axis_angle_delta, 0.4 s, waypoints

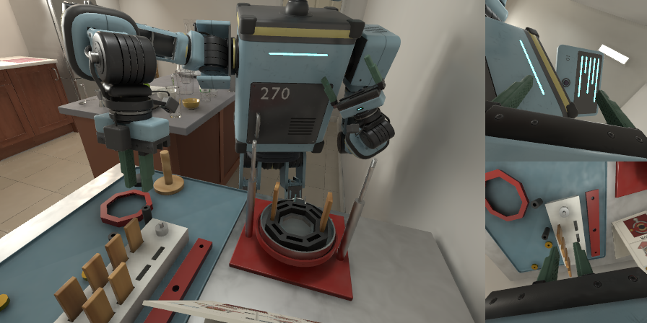R 480 -370 1079, 12 -5 -99, 37 93 0, 26. L 193 113 1234, -18 -58 79, 57 59 56, 110. Base. Camera 850 -213 1337, -86 7 -50, 7 100 3

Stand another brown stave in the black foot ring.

right position: 1.4 -2.7 -5.5; rotation: 0.27 0.96 -0.10 1.3
left position: 0.0 0.0 0.0
base: 0.0 0.0 0.0
